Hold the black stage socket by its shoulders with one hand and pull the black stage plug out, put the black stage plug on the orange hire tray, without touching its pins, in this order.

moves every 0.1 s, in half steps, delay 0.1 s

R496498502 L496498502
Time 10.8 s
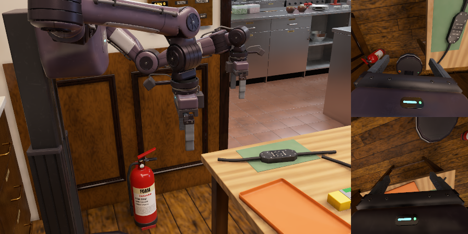C523 R502598451500600500489500599110e444507411 L554608565500600500511500401110e469576581

hold
R497498500
R498498499503500500500
R500500497506500500500
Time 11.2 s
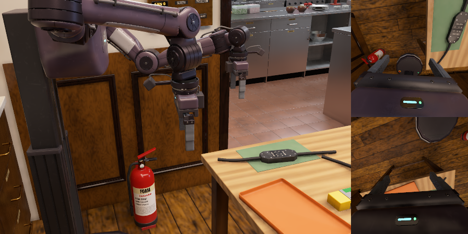C523 R502598451500600500489500599110e444507411 L554608565500600500511500401110e468577581

R501502496506500500500
R502502494507500501500
R502502494510500501500
R504504495511500499500
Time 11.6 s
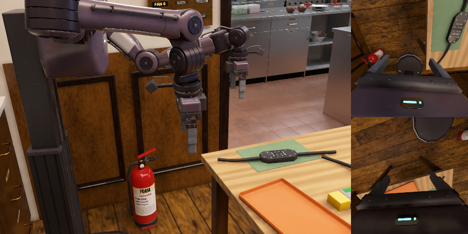C523 R503599450499600506489494599110e443510410 L554608565500600500511500401110e469577581

R506506500514498499500
R507508501517496499500e495530496
R507512504518496497500e491538495
R511514509520494498500
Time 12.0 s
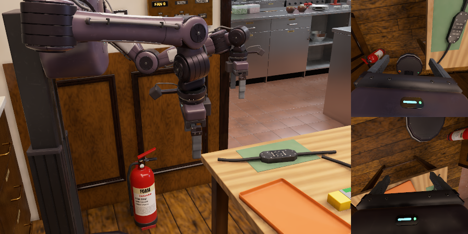C523 R506601450500598518487482598110e440516408 L554608565500600500511500401110e469577581

R513514516521490497500
R513516522523488498500 L499498502
R516516527524488497500e516564500
R520516535525484495500e518548507
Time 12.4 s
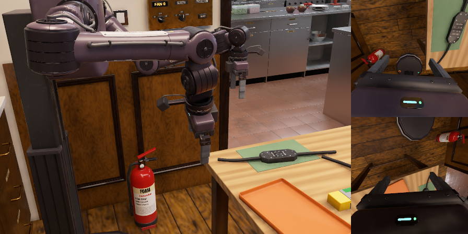C523 R510605454499594534479466592110e441526408 L554608565500600500511500401110e469577581

R528514545525480489500e529546509
R528516553523478491500e537558515
R534510555523476491500e546552520
R535506561523472488500e553544524
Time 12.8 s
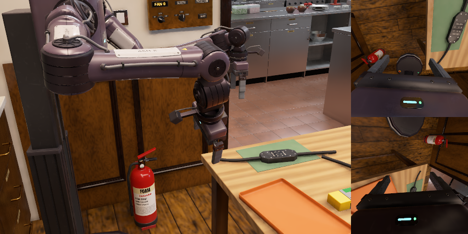C523 R517608463498586551463452580110e446536410 L554608565500600500511500401110e469577581

R537502565520470486500e556532527
R537498568519468484500e565526532
R537494571517464483500e568518537
R533494575515458479500e573508541
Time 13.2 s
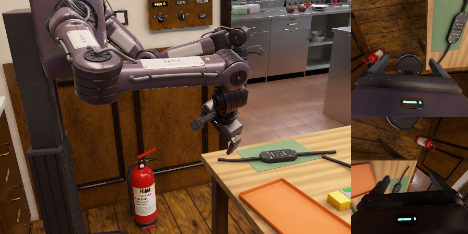C523 R525609477492577563441446560110e457543415 L554608565500600500511500401110e469577581

R526494580512450476500e575498548
R518494581509442471500e578492553
R513494577507436467500e577480558
R512492566504436467500e573464559
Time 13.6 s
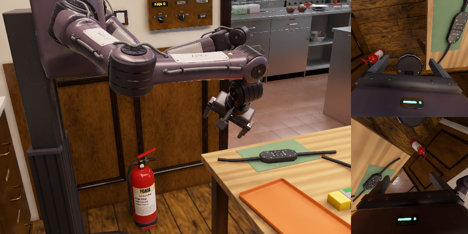C523 R531608494480574564414456524110e473543425 L554608565500600500511500401110e468577581

R516488553500438466500e569458561
R520484538499438465500e565450563
R523478525494440466500e558442565
R532472512492444467500e548436564
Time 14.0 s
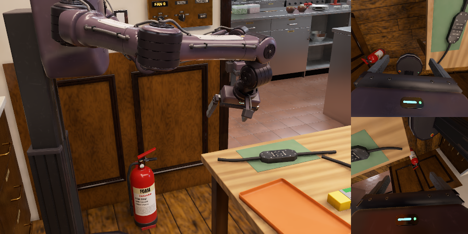C523 R536606504472580553404480479110e487534437 L554608565500600500511500401110e468577581

R536468501490446468500e539434565
R539462491489450470500e529432561
R543454484486452470500e522430561
R543448477485456471500e515436557
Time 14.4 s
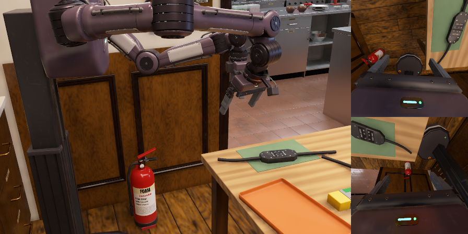C523 R545598504474590535418498443110e495519449 L554608565500600500511500401110e468577581

R543442474484460473500e510440556
R542440472484464476500e506444555
R540438471484470479500e500446550
R535438472484474481500
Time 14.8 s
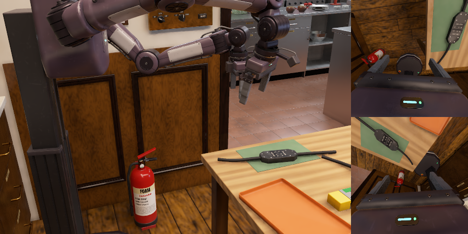C523 R555586497484597518439504421110e496505459 L554608565500600500511500401110e468577581

R530440473484476481500
R526444475487478484500
R521450478488484487500
R516456485489488491500e496476536
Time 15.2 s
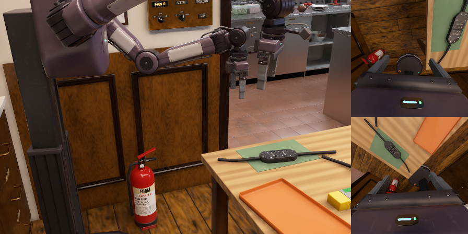C523 R563573491495600506454503411110e494495464 L554608565500600500511500401110e468577581

R509466489492490494500
R505476494494494495500
R500490497
hold
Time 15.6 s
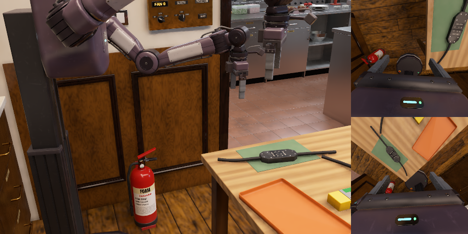C523 R566566489500600500460500408110e492490468 L554608565500600500511500401110e468577581

R494500500500500500500
hold
R496498502
L498496496501500496475
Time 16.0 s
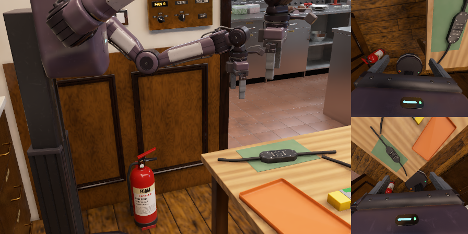C523 R566567489500600500460500408110e492490468 L554608565500600500511500401110e468577581

L501492474500500487500
L506488450501500477500
L511482425503500469500
L511478413504500464500
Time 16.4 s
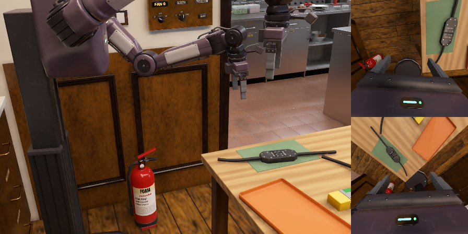C523 R566566489500600500460500408110e492490469 L556606557512599501511500401094e466578580

L512476408504500461500
L514478409502500460500
L514476409502500460500
L514474409504500459500
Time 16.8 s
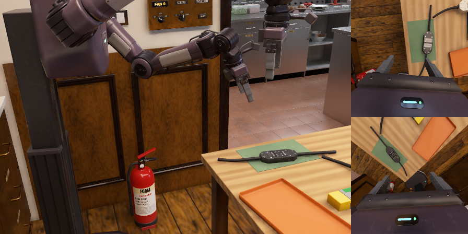C523 R566566488500600500460500408110e492490469 L559601536540591505512500401085e465580581

L512472408504500459500
L510474417503500463500
L507478436502500473500
L505484457501500480500
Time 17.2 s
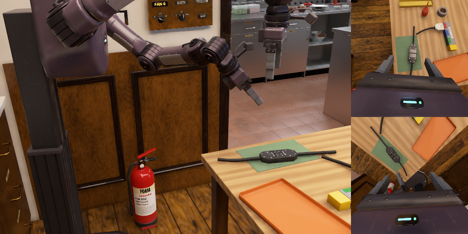C523 R566567489500600500460500408110e492490469 L562596517564576508512500401085e472574583

hold
L498496499
hold
hold
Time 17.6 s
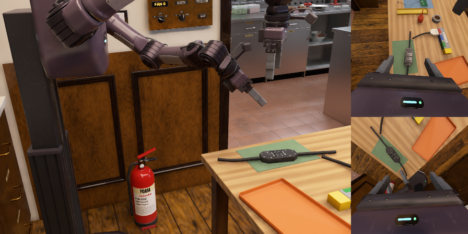C523 R566566489500600500460500408110e492490469 L563595513569572508512500401085e474570582

hold
hold
L495496503
L495496503
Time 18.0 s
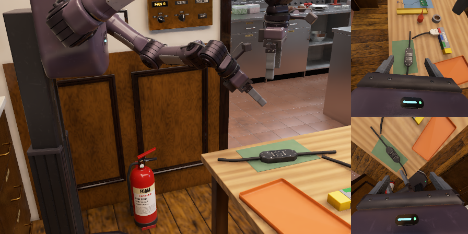C523 R566566489500600500460500408110e492490469 L563595513569572508512500401085e474571582

hold
hold
R496500502 Le496504492
R496508502e504514508 L496506502e496512492
R493520502e505526507 L496520502e500520494
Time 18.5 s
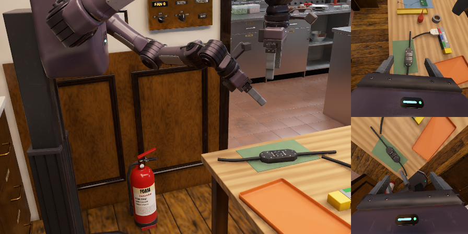C523 R566567489500600500460500408110e492490469 L563595513569572508512500401085e474571582

R494530500e505538507 L497530503e501530496
R496542502e506546508 L497540503e501536496
R497548503e506548505 L499548502e500538497
R496544502e505546507 L497544503e501538496
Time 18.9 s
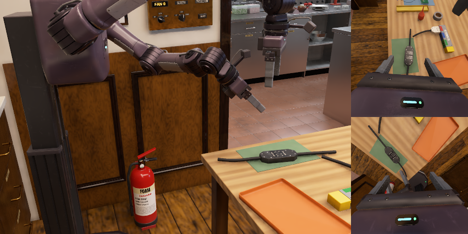C523 R566573489500600500460500409110e492496468 L563602513569572508512500401085e473578582

R494536500e504544508 L496536502e501538496
R493534502e504546508 L496536502e501538496
R495538503e505548510 L497536503e501538496
R496540502e505548510 L497538503e500538494
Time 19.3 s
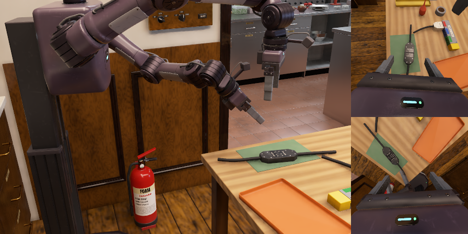C523 R566583489500600500460500408110e492505468 L563611513569572508512500401085e473586582

R496538502e505544510 L499536502e500538494
R496538502e504544508 L497538500e501538496
R496538502e505546510 L496538502e501538496
R496536502e505546510 L497538503e501538496
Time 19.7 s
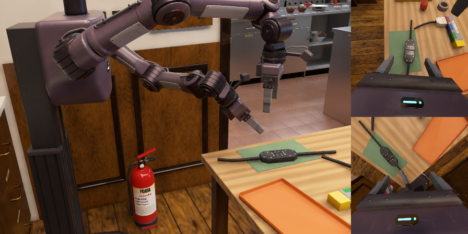C523 R566592489500600500460500408110e492514468 L563620513569572508512500401085e473595582

R496538502e505546510 L497538503e501538496
R496538502e505546507 L497538503e501538496
R496536502e504544508 L497536503e501536496
R496534502e504542508 L497534500e501536496
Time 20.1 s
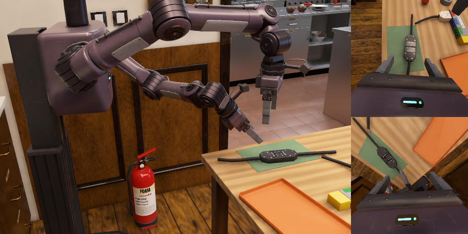C523 R566601489500600500460500408110e493523468 L563629513569572508512500401085e473604582

R496534502e505542510 L497532500e501536496
R496528502e504540511 L497526503e502534494
R496516502e502532513 L497514503e502526494
R496504502
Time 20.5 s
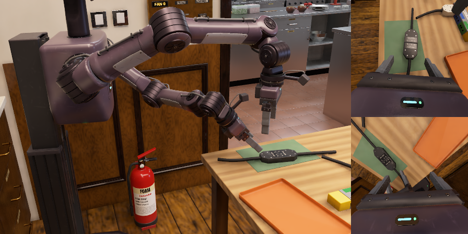C523 R566608489500600500460500409110e492531468 L563636513569572508512500401085e473612582

hold
hold
hold
hold
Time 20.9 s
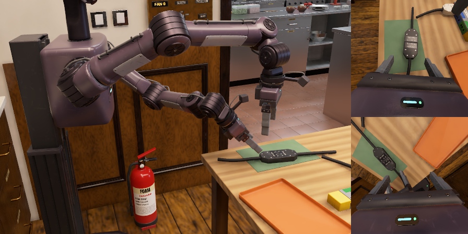C523 R566609489500600500460500408110e492532469 L563637513569572508512500401085e473614582

L512514502
L524528502
L530532505
L530532505
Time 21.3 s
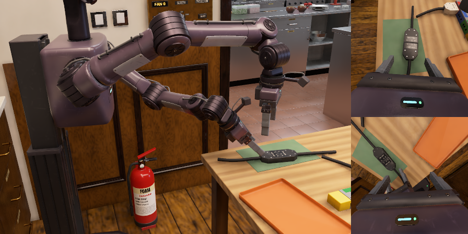C523 R566609489500600500460500408110e492532469 L566640513569572508512500401085e473613580

L529532503
L526528504
L519522506
L512514505
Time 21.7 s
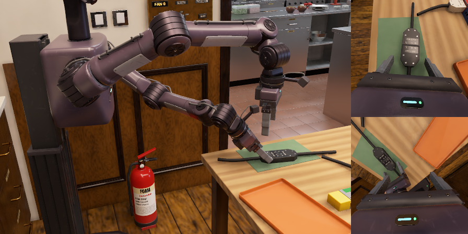C523 R566609489500600500460500408110e492532469 L573647513569572508512500401085e474611577

L505506504
hold
hold
L502498501500500500460
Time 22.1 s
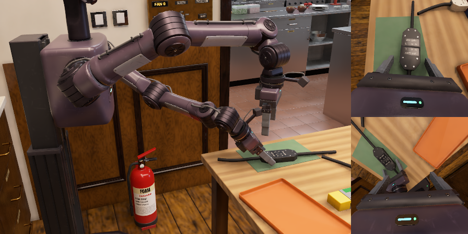C523 R566609489500600500460500408110e492532469 L575650514569572508512500401085e474610576

L504500501500500500460
L502498501500500500460
hold
hold
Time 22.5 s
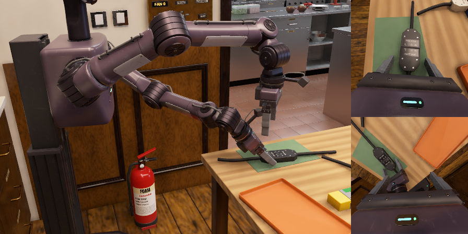C523 R566609489500600500460500408110e492532469 L576650513569572508512500401077e474610575

L497498503498500499460
L497498503498500499460
L497498503500500500490
L497498503500500500490
L497498503500500500490
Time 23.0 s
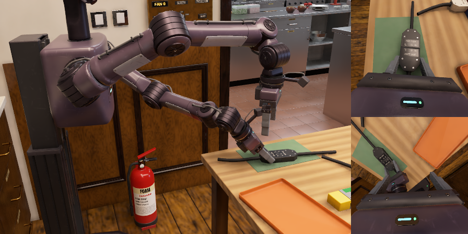C523 R566609489500600500460500408110e492532469 L575650514569572508512500401054e474610575

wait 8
R490502505500500500475 L497490503
R485506508 L496478502
R481510510 L488454498500506497500
R477512512498502499500 L474436494500514497500e505504525
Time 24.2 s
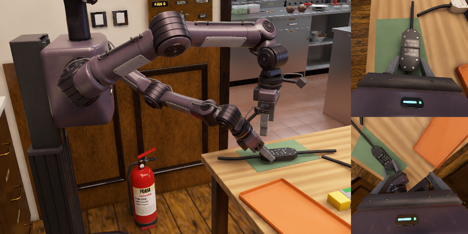C523 R564610490499600500460500408097e492532468 L575647514568573508511500401054e475610575

R476514513 L454432487500524500500
R478514513500502500500 L436438480500532500500
R480518512500504500500 L423456477500538500500
R482520511 L415472473500538500500
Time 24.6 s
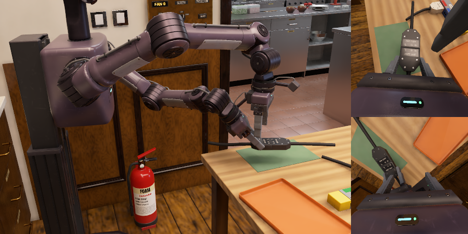C523 R560614492500600500458500409085e491532463 L564634510569572494491500400054e473614582

R484522510 L410484471500538500500
R486520507501502498500 L411492472500538497500
R490518505 L426498479500530497500
R495512503500500500500 L445500485500522500500
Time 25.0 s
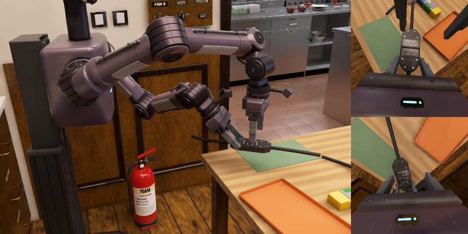C523 R558619494500600500456500410085e491534460 L546631504565572475463500407054e463625585

R497508503 L471500491
hold
L497498500
hold
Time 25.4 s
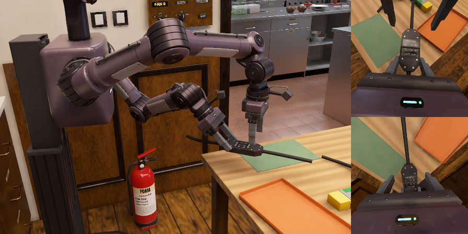C523 R558620494500600500457500410085e492535460 L541631502562572470457500410054e458628585

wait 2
R496496502
R493496502 L497498500
R493496502
hold
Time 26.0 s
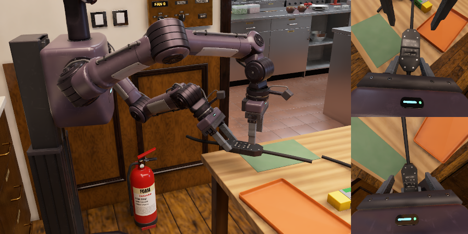C523 R557620494500600500457500410085e491535460 L541631502562572470457500410054e458628585

hold
R497520503
R495542503
R496552502
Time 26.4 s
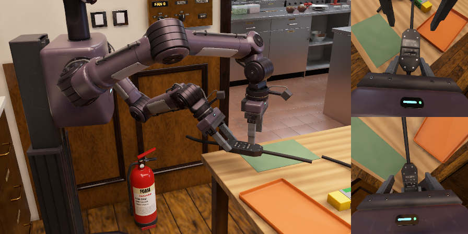C523 R557622494500600500457500410085e492536459 L541631502562572470457500410054e459628585

R496548502
R496536502500498500500
R496522502
R497508503500500500500
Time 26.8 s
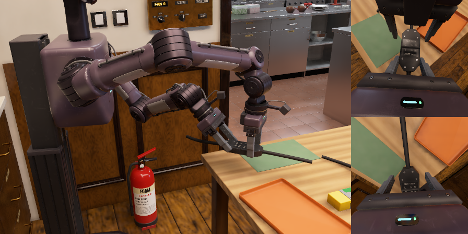C523 R557632494500600500457500410085e494541458 L541632502562572470457500410054e458628585

hold
R496498502
R496498502
R496498502500500500460
R497498503500500500460
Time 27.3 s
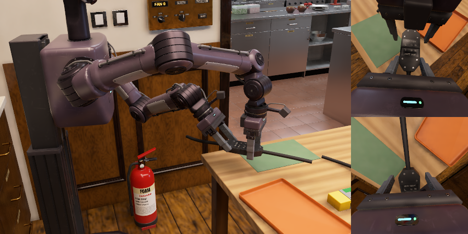C523 R557634494500600500457500410085e494542459 L541631502562572470457500410054e458628585

R497498503500500500460
hold
R497498500500500500460
R497498500500500500460
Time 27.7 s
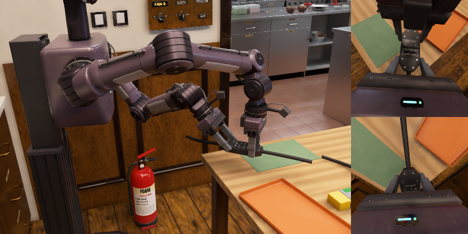C523 R557634494499600500457500410054e494542459 L541631502562572470457500410054e458628585

R497498500500500500490 L496496502498502499500
R505498497498500499490
R514496493500500497490
R523496488500500497500
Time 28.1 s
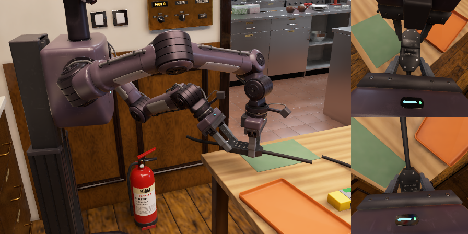C523 R557634494498600500457500410054e494542459 L541631502563572470457500410054e458628585

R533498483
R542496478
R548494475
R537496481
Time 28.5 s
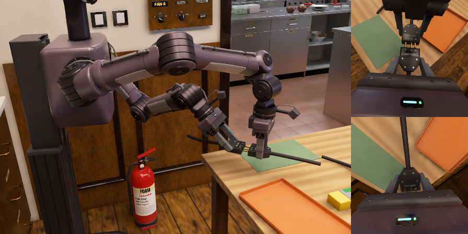C523 R564634491499600500457500410054e496543463 L541631502563572470457500410054e459628585

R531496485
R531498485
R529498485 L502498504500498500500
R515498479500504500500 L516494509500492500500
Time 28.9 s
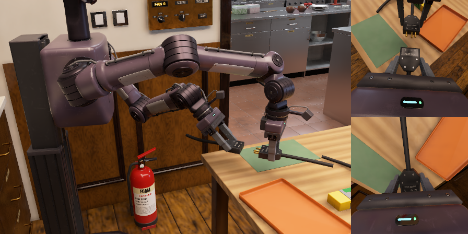C523 R572634487499600500457500410054e498547469 L541631502562572470457500410054e458629585

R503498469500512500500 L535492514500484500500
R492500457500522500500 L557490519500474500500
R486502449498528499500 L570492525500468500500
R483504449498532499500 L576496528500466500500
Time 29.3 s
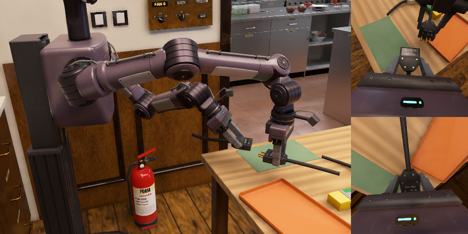C523 R573634479499600500447500415054e499549469 L551630505566572480471500404054e463624584

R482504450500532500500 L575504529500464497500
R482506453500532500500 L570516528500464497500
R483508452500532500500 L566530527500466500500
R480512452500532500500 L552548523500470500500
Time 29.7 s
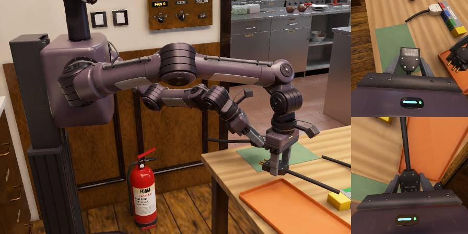C523 R570636468500600500428500431054e497549459 L568633511569572498497500400054e473614582

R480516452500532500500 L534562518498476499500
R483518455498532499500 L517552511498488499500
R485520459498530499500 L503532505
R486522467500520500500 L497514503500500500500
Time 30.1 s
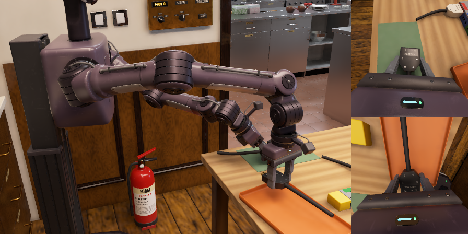C523 R568640457500600500413500451054e494552451 L575644514569572508511500401054e475609576

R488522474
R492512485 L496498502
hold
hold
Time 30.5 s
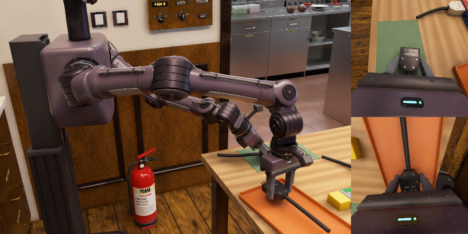C523 R566644452500600500410500456054e493554448 L575646514569572508511500401054e475610576

hold
hold
R497512500 L497508503
R498528499 L499518502
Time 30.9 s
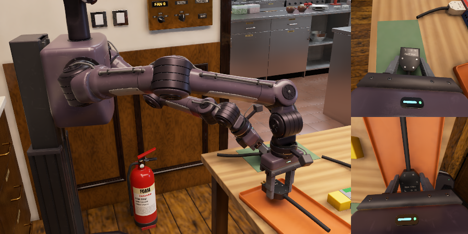C523 R566645452500600500410500456054e493554448 L575646514569572508511500401054e475610576

R498530499 L497516500
R498520499 L497506500
R496512499
R494504500
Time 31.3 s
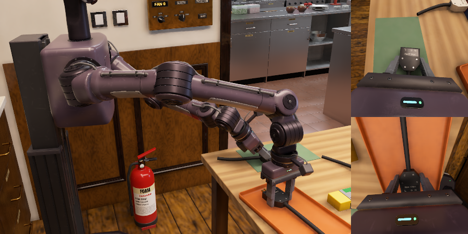C523 R567651451500600500410500456054e494558449 L575649514569572508511500401054e474610576

R496500502
hold
hold
R496498502500500500519 L497500503500500500531
hold
